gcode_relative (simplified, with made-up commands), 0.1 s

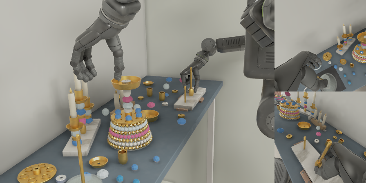R 342 -341 47, -17 33 -93, 88 47 0, 10, tips 15 28 124, 15 62 126, 7 45 63, -10 42 56, -22 42 51. L 327 434 337, 1 -20 -98, -100 0 -1, 47, tips 15 -16 124, 21 -78 126, 4 -78 125, -12 -78 122, -27 -80 109. Base. Camera -25 1019 518, 40 -86 -32, -91 -41 -5

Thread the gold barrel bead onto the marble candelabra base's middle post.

T1 G91 G1 X0.0 Y0.0 Z0.0 A0.1 B0.4 C-0.5 S10.9
T1 M100 (thumb) -1.0 -1.3 0.1
T1 M100 (index) 0.0 2.1 0.0
T2 G91 G1 X0.0 Y0.0 Z0.0 A0.0 B0.0 C0.0 S47.7
